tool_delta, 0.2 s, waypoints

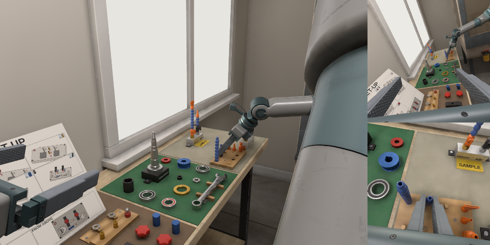R 153 486 1075, -51 81 30, 50 0 87, 15. L -208 196 388, 25 22 94, 94 19 -29, 128. Base. Camera 525, 0 31 95, 100 1 0

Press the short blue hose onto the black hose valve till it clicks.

R517518471500500500485 L500500500500500500500 B500500500
